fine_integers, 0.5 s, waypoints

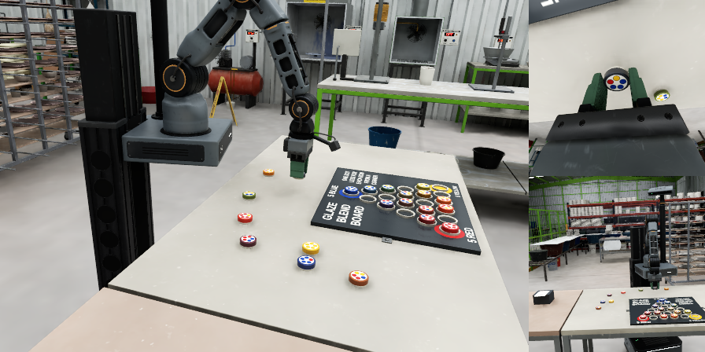R 419 -108 67, -1 0 -100, -25 -97 0, 36. Base. Camera 380 -1229 464, -5 94 -35, 100 7 4
41877,-10838,6739,31152,-3927,-106,3617,0,0,0

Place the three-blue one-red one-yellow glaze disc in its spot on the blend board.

61933,-13808,6593,31152,-3932,-23,2623,-18,0,-3
